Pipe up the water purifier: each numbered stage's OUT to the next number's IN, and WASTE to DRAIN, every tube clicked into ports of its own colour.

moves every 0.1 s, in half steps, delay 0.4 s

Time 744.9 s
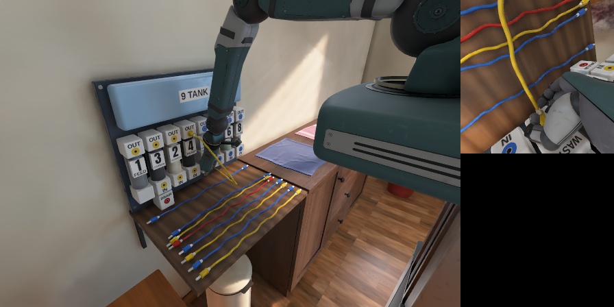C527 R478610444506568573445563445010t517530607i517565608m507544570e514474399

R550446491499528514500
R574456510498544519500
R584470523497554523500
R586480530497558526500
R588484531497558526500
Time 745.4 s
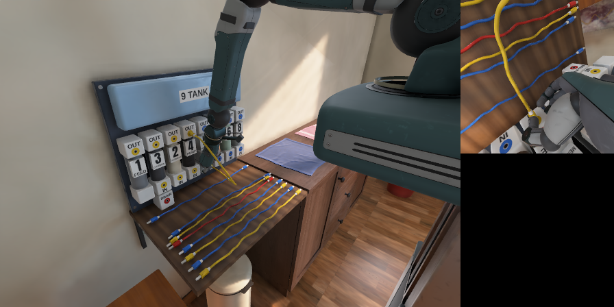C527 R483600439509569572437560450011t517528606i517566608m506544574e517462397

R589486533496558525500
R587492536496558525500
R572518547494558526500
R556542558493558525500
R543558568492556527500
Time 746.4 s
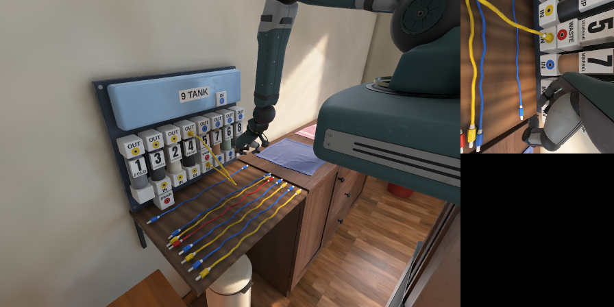C527 R520605459534586537409519537011t517529606i517566608m506544574e539467416

R511532534498528519500
R508520522498518512500
R504510511499510507500
hold
hold
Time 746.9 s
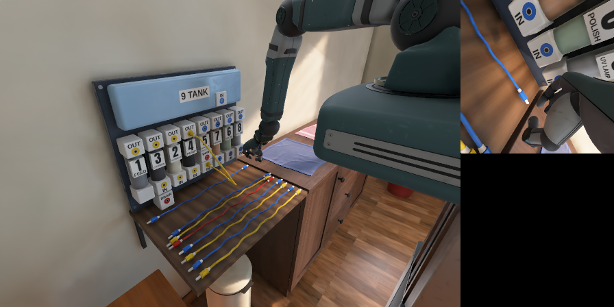C527 R525619473523595521429502570011t517529606i517566608m506544574e545483422

hold
Ri503492502
Ri503497504
Ri503501504
Ri501507505
Ri500506504
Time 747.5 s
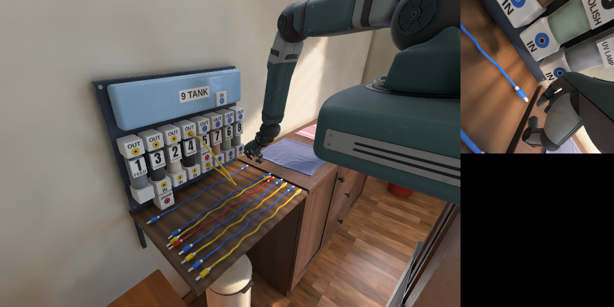C527 R525621474521596520432500573011t517529606i518564609m506544574e546485422

Ri500505504
Ri500505504
Ri500505503
Ri500505503
Ri500505503
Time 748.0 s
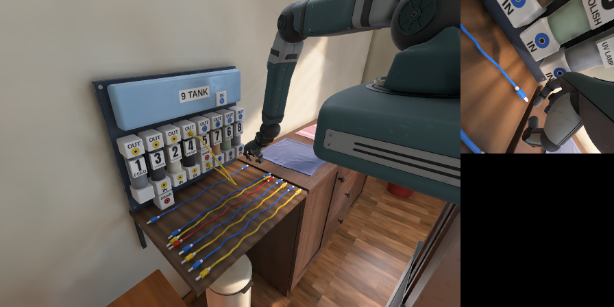C527 R525620474521596520432500573012t517529606i521568615m506544574e546484422

Ri500504503
Ri500504502
Ri500505502
R500506497506498502500i500505502
R499512494512498504500i500505502
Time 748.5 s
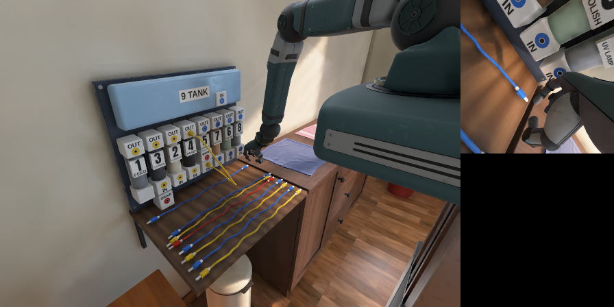C527 R525620474521596520432500573017t517528606i521576621m506544574e546484422

R500516490516498505500i500505502
R499518489518498507500i500505501
R499522489518498507500i500506501
R497524490521498506500i500506501
R492524494521496506500i500506501
R487522500519496505500i500506500
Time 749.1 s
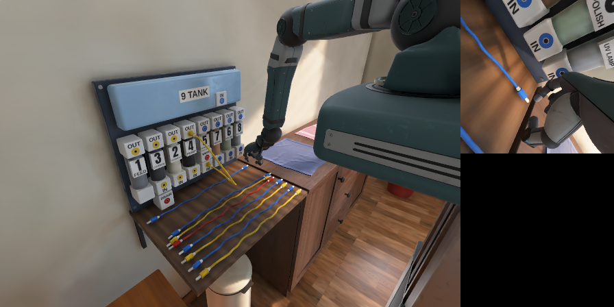C527 R525623473518594529431491572021t517528606i521586625m506544574e545489422

R485518506513498506500i500507499
R484516510508498503500
R487518510
R493520505498498499500
R502514497497500498500
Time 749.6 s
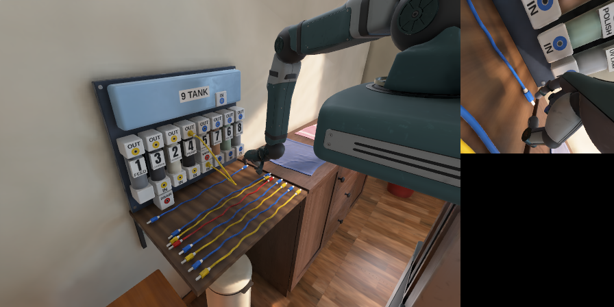C527 R523629472512589545430476567026t517529606i521595626m506544574e544501421

R510506490
R514502486497502500500
R515500484496502499500
R515496484492502497500
R514494486488502496500
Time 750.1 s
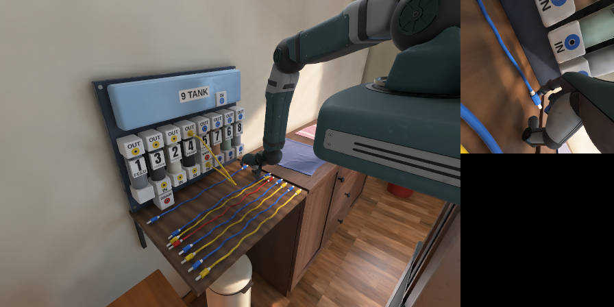C527 R522633473512588546430475566028t517529606i521599625m506544574e544505420

R516494487485502493500
R516494487485502493500
R510494490
hold
hold
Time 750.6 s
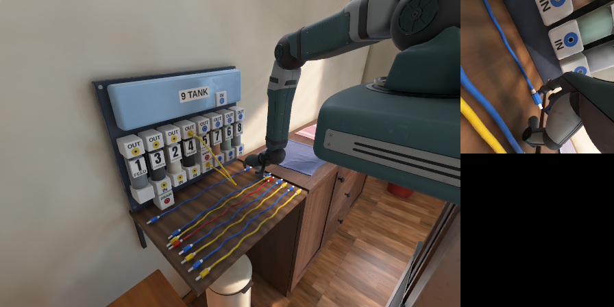C527 R525632470514590541430480569028t517529606i521600625m506544574e545502421

hold
R500484503498500499500i494487496
R499468504497500498500i494484491
R497468510494500498500i496484485
R495476516492500497500i500488486
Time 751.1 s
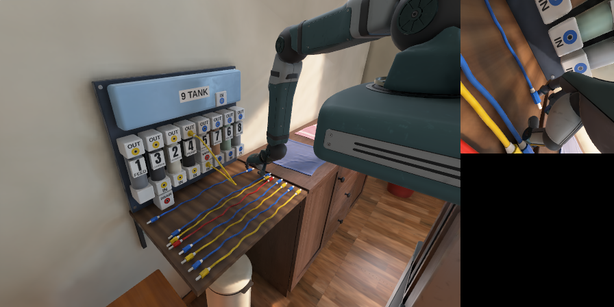C527 R527632467517592534430487570028t517529606i521600625m506544574e545498421

R494488521490500497500i501490492
R494498523488500496500t500497500i502490497
R495504522490500497500t500495500i502489499
R495506516492500497500t500503498i501494497m500500499
R496508512494500498500t500501500i500496500m501500500
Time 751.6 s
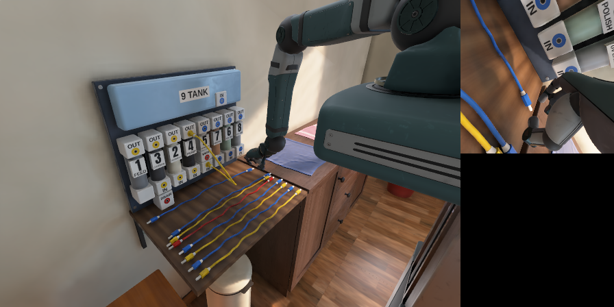C527 R527625470519593530430491571017t517528606i516577609m506544574e545490422

R498506509496500499500t500502501
R499504504t500503499i501494499
Rt501516493i503483491m500500497
Rt501503498i501496498m499500500
Rt500496502i499506503
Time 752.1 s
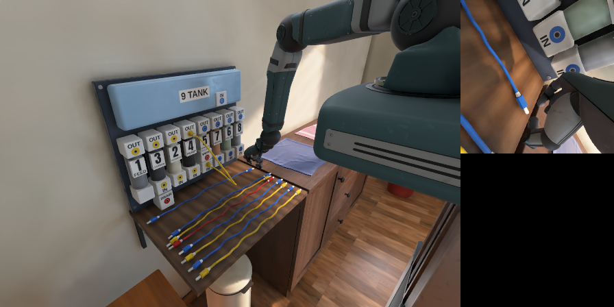C527 R525627474522595523430499572012t517528606i517566607m506544574e545491422

R498500499497502500500
R491506498494510508500m500500501
R481512498488520516500
R478520495485526519500
R478524495485526519500
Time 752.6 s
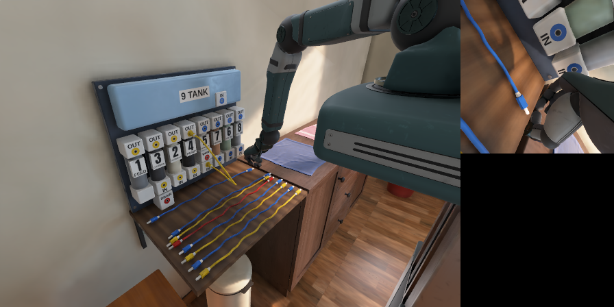C527 R525627474522595522430500572006t518532605i518562606m506544574e545491422

R484526498490518513500
R491526498495510506500
R497516498
hold
hold
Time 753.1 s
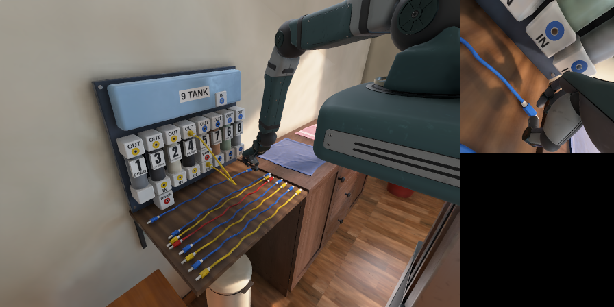C527 R520632473512599508445500584011t517529606i518565608m506544574e544496421

Rt500504500i500495500
Rt500505500
Ri500495500
R500500500i501495500
Ri501495500
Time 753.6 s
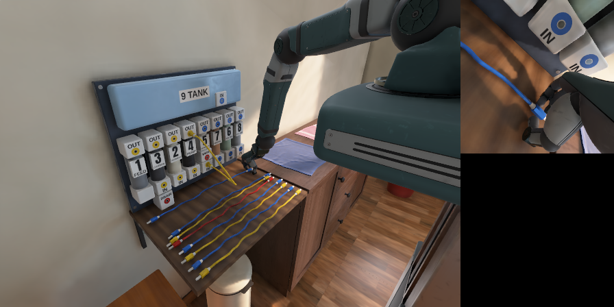C527 R520635472510599506447500585011t517529606i518565608m506544574e544499421

Rt500498499i500499499
Rt500500499i500498498m500500499
Rt501503498i501497497m500500497
Rt501504498i501496498
Rt501505498i501495498m500500497
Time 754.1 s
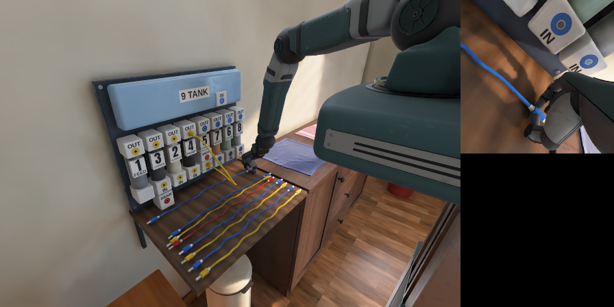C527 R520635473510599506447500585003t517533607i518559609m506544574e544498421

Rt500505498m500500497
R500500500505494497500i501494498m500500497
R500500500511486493500m500500497
R498500499520474488500m500500497
R498500499528466481500
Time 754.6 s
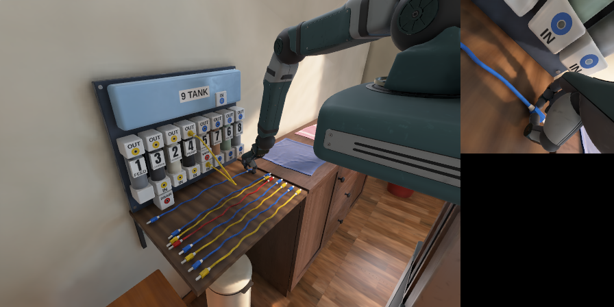C527 R520635472510599506447500585003t518533606i519559607m506544571e544499421

R500500497533462478500m500500497
R500502497534462476500
R500502497534464476500
R500502500536466475500m500501498
R500502500534468473500
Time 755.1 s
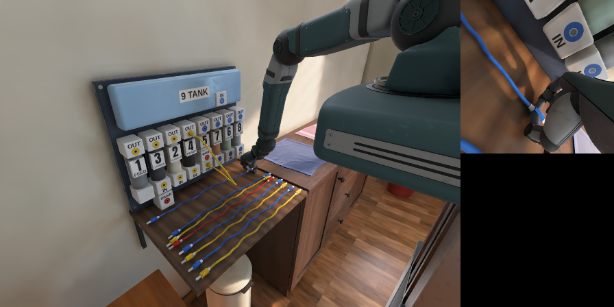C527 R520634473517595525430494571003t518534606i519558608m506544566e543500420

R498502499535468472500
R498502499533472475500
R500500497529478480500
R501500498517488488500
R500500500507496495500
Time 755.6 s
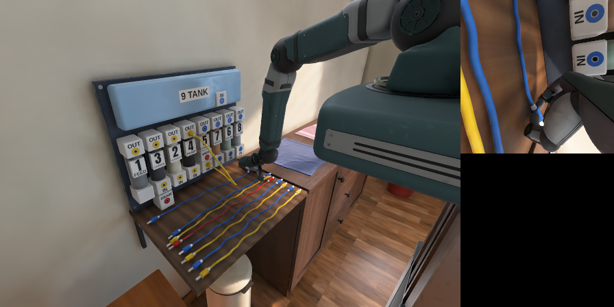C527 R520634474524576560410494543003t518534606i519559608m506545563e541507418

hold
hold
Rt500508496i501491495m500500501
R501498498t502517491i503483489m500500502
R504488495t503526482i505475480
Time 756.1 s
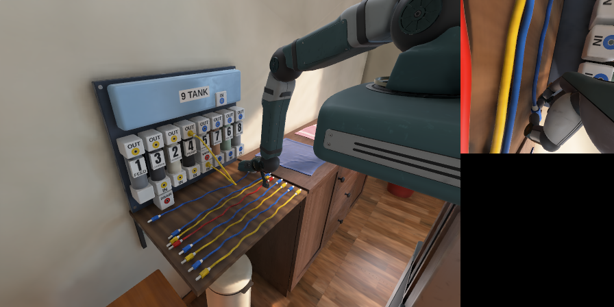C527 R520633475524562575405500531004t518533606i519559608m506545563e541510417

R507474491500498497500t504528480i507473478m501500500
R510458485497494488500t504529478i507472477m500500499
R511448480495490478500
R505448478491480467500m500500499
R499452476488472457500t501529477i507473478
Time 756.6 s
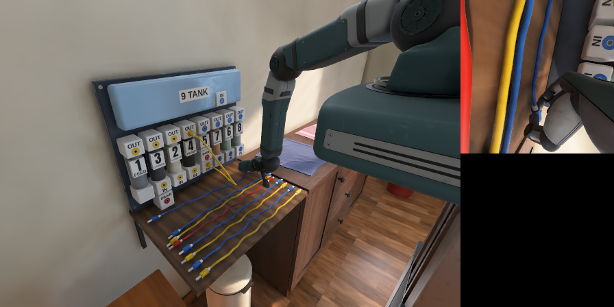C527 R520632474524562575405500531003t518533606i519559608m506545565e541507418

R491450473485466455500
R481448469484464456500
R468450469484460459500
R455456467487456462500
R439474464487454464500
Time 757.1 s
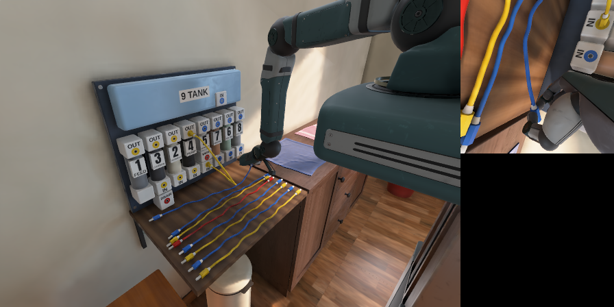C527 R521619468528560575405528513003t521534607i518558608m507545563e537486418

R427490463486454469500
R429500467488458473500
R438504469489464476500
R450506473489470481500
R461506479493476487500
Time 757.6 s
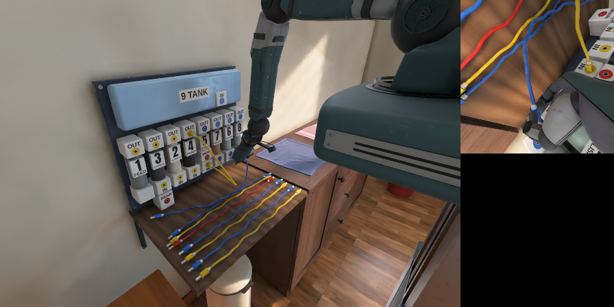C527 R509609459519560577424559473002t521534607i518558608m507545563e529472411

R471504485495484491500
R482502488495490493500
R491502493498494496500
hold
hold
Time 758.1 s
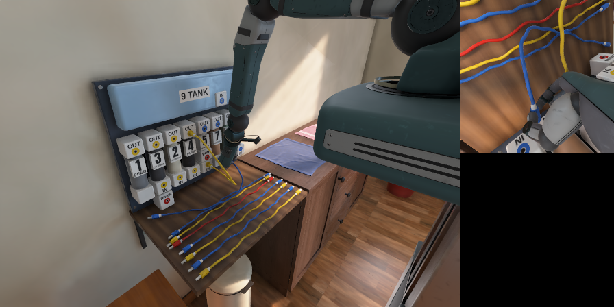C527 R496610453509564576445567450002t521534607i518558608m507545563e523472407

hold
R495498503498492496500
R492496507499484492500
R489494507500478490500t500529476
R491496505500480490500
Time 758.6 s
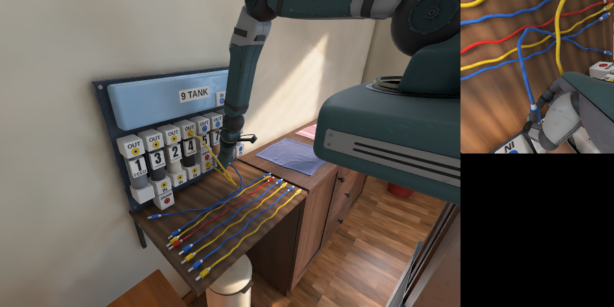C527 R494610451507565576450568446002t521534607i518558608m507545563e522472405

R492498507499488494500
R494498508
R494500508
R494500508
R493500505
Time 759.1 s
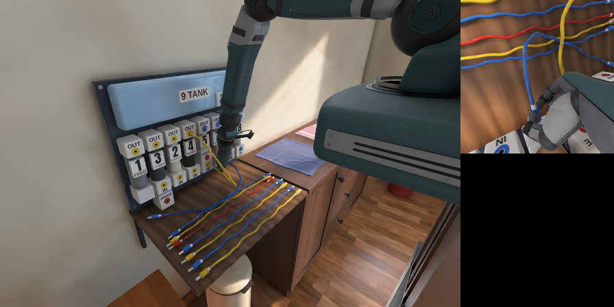C527 R491609453500565576464571439002t521534608i518558608m507545563e521473405

R495500503
R496500505
R495500506
hold
hold
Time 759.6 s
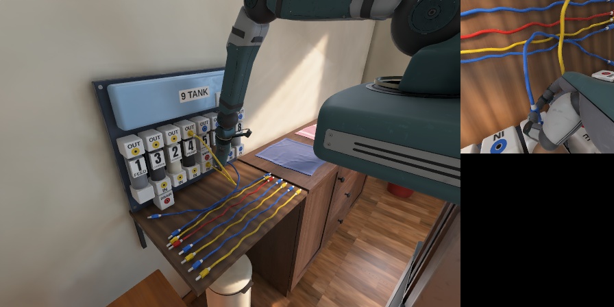C527 R489609454500565576464571439002t521534608i518558608m507545563e521474405

hold
R496498505
R493496509
R490496513
R488494516500500500500
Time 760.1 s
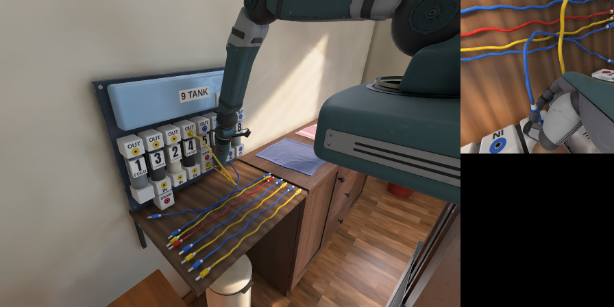C527 R489609455500565576464571439002t521534607i518558608m507545563e521474405

R485494519t499528475
R485492519
R484492520
R483492522t499527477i507471476
R482492519t501526479
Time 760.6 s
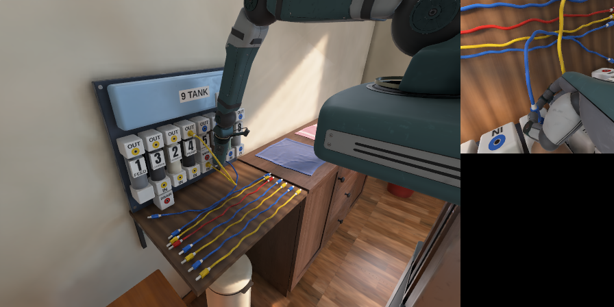C527 R488609456501566575465571438002t521535607i518559608m507545563e521475406

R486490514
hold
hold
hold
R487490513
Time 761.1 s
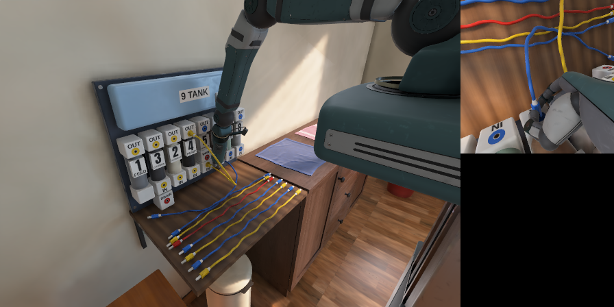C527 R487609458501566575465571438001t522537606i518560609m507545563e521476406

R485488516
R482488516
R482488516
hold
hold
R492494507t499513491i503482490
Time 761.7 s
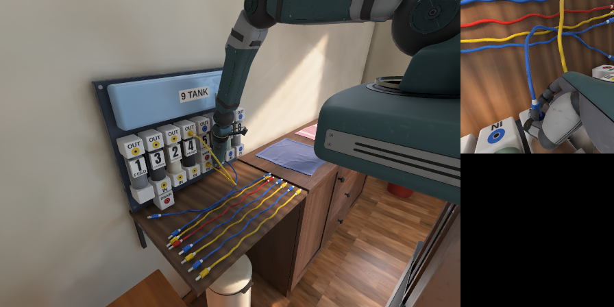C527 R486609459501566575465571438000t523538605i518561609m507545563e521476406

R499498502502502501500t500501500i500499500
R500498500t500498500i500502500
Rt500496500i499504500
Rt498489500i499509499m500499503
R498498499500500500500t496478503i497521501m500499506
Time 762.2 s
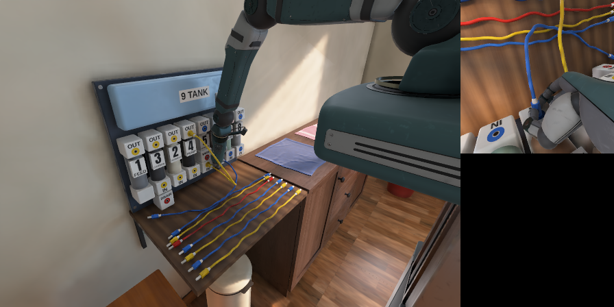C527 R486609459501566576465571439000t523537605i518561609m507545563e521476406

R498480483500498500500t495479512i497527514
R497458469t495479517i498517515m500500506
R509440469501512508500t496485514m500500505
R526432477502532517500t498491507i501501504m500500504
R542444490501548524500t499497502m500500503
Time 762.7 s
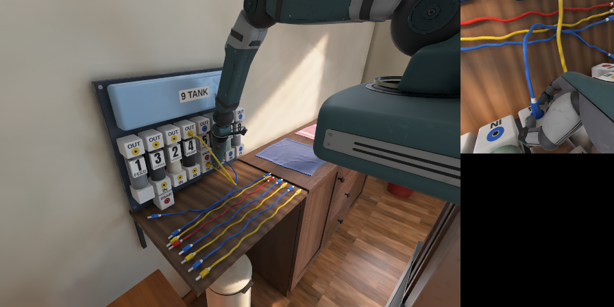C527 R486608458500566576464571439031t520518610i515583615m507544568e521474405

R553462501500558528500t500499501i500500501
R562480506496562527500i500499500
R569490506493562528500t499499500
R573500507492562527500
R575510509492562527500
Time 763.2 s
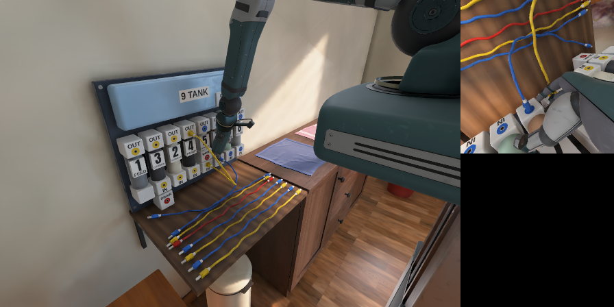C527 R494593453513566574436563455049t516504624i515591626m507544574e525458403

R575520511493562528500
R574526513493562528500
R573530515495562529500
R573536515495560529500
R571546513496560530500
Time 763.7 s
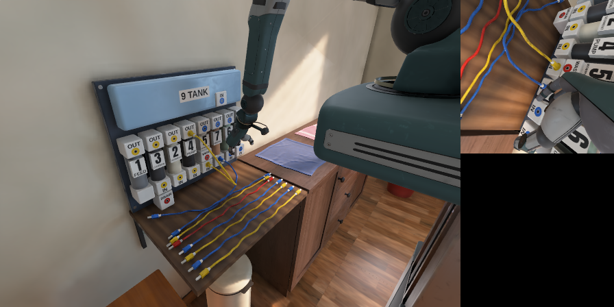C527 R513595454533576555409541498049t515503624i515590626m507544574e534456409

R569552516496560530500
R563558517496558530500
R559560516496558530500
R550556514498552529500
R541548512498542524500
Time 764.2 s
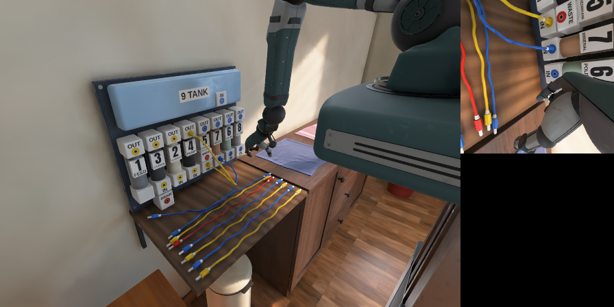C527 R532606457535588531414517549049t515503624i515590626m507544574e545466418

R530536511499530517500
R519524508498520512500
R510512503499512507500
hold
hold
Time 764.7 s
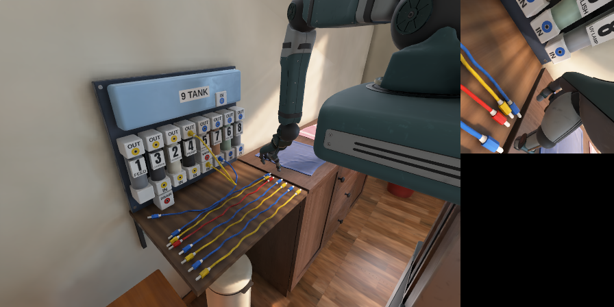C527 R543620460523596515440501580049t515503624i515590626m507544574e553480424

hold
R497502488498498499500
R494504475495496496500
R492508465492494497500
R490510461491494495500
R490518461488494496500
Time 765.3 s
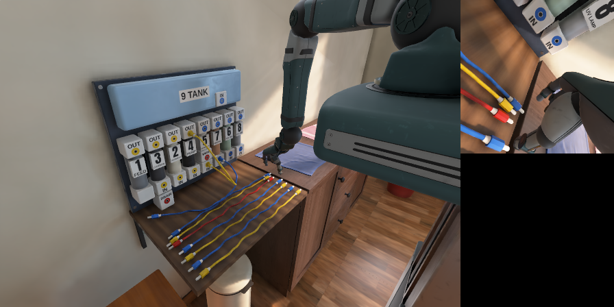C527 R545621460521597514445500583049t515503624i515590626m507544574e554482425

R491522467485496496500
R492524478485498496500
R493522492487498494500
R491514508490498497500
R488506518
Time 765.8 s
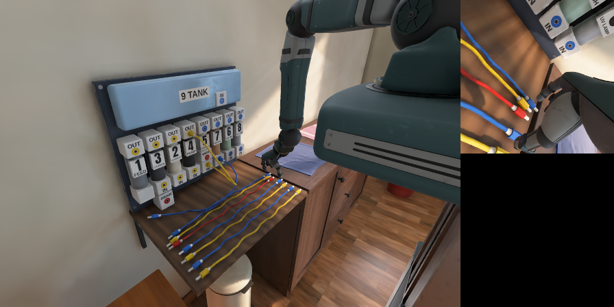C527 R543625450524597507440509580049t515503624i515590626m507544574e551483424

R485500529
R486500530498498499500
R486500530
R486498527
R492498517
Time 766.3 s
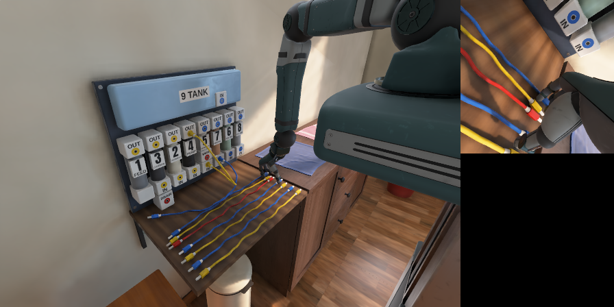C527 R540629451526597499440517578050t515503624i515590625m507544574e549484423

R496500505500500500500
R499500502
hold
R500496500t500502499i500497496
R500482503503498500500t501508493i500489483
